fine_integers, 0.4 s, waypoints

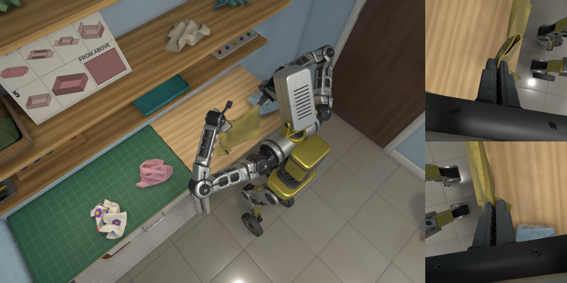R 304 -57 1149, 17 34 -93, 98 0 18, 4. L 303 203 1219, 22 -50 -84, -97 0 -26, 3. Base. Camera -242 702 2303, 40 -31 -86, -64 -77 -3
30393,-5736,114869,-20726,-21327,-5523,350,30259,20285,121927,19455,-20783,7978,280,0,0,0

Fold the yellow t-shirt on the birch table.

30388,-5738,114842,-20732,-21324,-5527,23,30269,20283,121925,19454,-20792,7987,0,1,1,2
